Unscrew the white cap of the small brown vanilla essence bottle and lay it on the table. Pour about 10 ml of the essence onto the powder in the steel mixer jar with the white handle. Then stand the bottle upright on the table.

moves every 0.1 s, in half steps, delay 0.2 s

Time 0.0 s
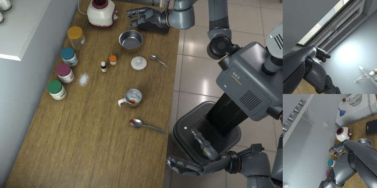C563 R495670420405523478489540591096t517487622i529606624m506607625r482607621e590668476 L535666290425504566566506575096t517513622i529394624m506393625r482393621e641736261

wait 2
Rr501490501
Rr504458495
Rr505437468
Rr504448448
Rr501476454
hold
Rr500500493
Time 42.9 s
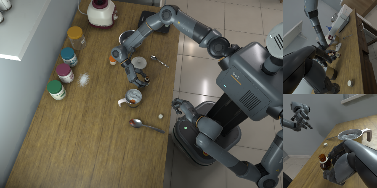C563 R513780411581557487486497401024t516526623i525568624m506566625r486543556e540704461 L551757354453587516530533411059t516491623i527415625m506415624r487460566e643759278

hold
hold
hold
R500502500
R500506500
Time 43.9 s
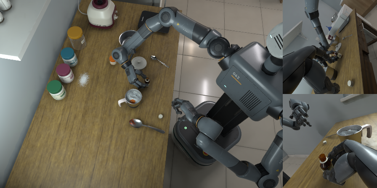C563 R513781411581557487486497401024t517526623i525568624m506566625r486543556e540704461 L551757354453587516530533411059t516491623i527415625m506415624r487460566e643759278

hold
Rt504534487i499483495
Rt502517496i499492498m500491497
Rt500499500i500501500m500499500
Rm500501500
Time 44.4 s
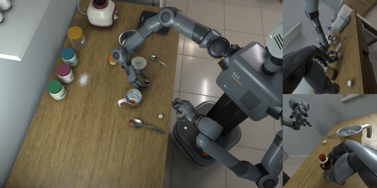C563 R513781411581557487486497401024t516526623i525568624m506566625r486543556e540704461 L551757354453587516530533411059t516491623i527415625m506415624r487460566e643759278

Rt500499500i500502500m500502500
Rt500499500i500502500m500502500
Rt500498500i500503500m500503500
Rt500492499i501509500m500510499r500498504
Rt500491500m500510499r500497506
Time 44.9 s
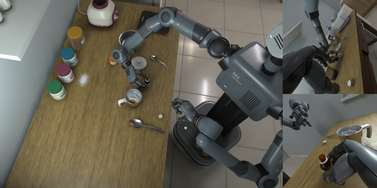C563 R513781411581557487486497401031t516523624i526571625m506569625r486543556e540704461 L551757354453587516530533411059t516491623i527415625m506415624r487460566e643759278

Rt500494500i500505500r500498508
hold
Ri500499500r500500504
hold
R494490501t501495500i500505500m500506500
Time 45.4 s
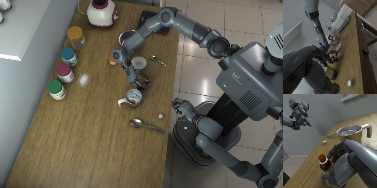C563 R513781411581557487486497401047t516515623i526579625m506578624r487540565e540704461 L551757354453587516530533411059t516491623i527415625m506415624r487460566e643759278

R484476501t501489500i501511500m500511500r500500501
R469458503i501511500m500510500
R459444506t500493500m500506500
R452438507500500498500
R450436506
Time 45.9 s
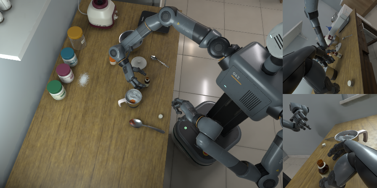C563 R507773412581557487486497401068t517505623i527589625m506589624r487540567e539703460 L551757354453587516530533411059t516491623i527415625m506415624r487460566e643759278

R450438506
R450438506
R459446506
R471460504
R483476503
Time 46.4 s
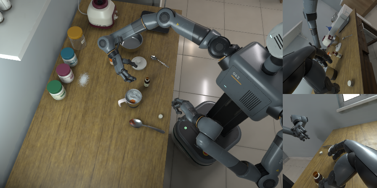C563 R495758414581557487486497401070t517503623i527590625m506590624r487540567e537703457 L551757354453587516530533411059t516491623i527415625m506415624r487460566e643759278

hold
hold
hold
hold
hold
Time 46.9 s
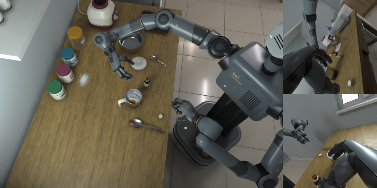C563 R492754414581557487486497401070t517503623i527590625m506590624r487540567e535704454 L551757354453587516530533411059t516491623i527415625m506415624r487460566e643759278

hold
hold
hold
hold
hold
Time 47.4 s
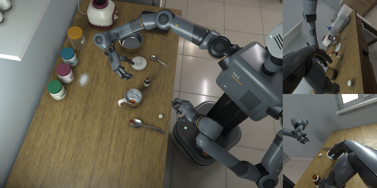C563 R492754414581557487486497401070t517503623i527590625m506590624r487540567e535704454 L551757354453587516530533411059t516491623i527415625m506415624r487460566e643759278

hold
hold
hold
hold
hold
